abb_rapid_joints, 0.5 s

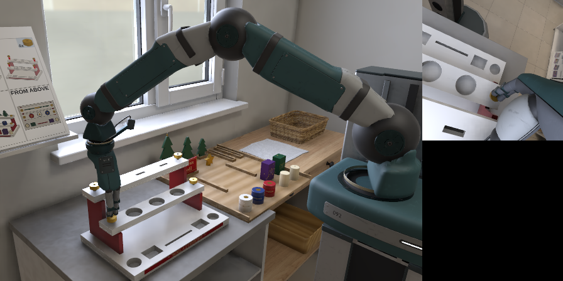R joints 63 55 71 53 -133, 308 -570 970, -20 -57 -80, 27 75 -60, 96, tips 15 -12 123, 24 106 124, 6 106 125. Torso joints 740. Base. Camera 763 197 1439, -70 -63 -35, -68 73 3
MoveAbsJ [63.2,55.3,71.3,53.3,-133.4], vmax, fine, tool0;
g_MoveTo 96.0;
Set_thumb [14.8,-11.9,123.0];
Set_index [23.8,105.8,124.3];
Set_middle [6.0,106.3,125.1];
Set_torso [739.8];
Set_base [0.0,0.0,0.0];

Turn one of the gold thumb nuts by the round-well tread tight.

MoveAbsJ [64.3,56.4,71.4,51.9,-94.9], vmax, fine, tool0;
Set_thumb [14.8,-12.2,123.5];
Set_middle [6.1,106.9,125.2];
Set_base [0.2,0.0,0.0];
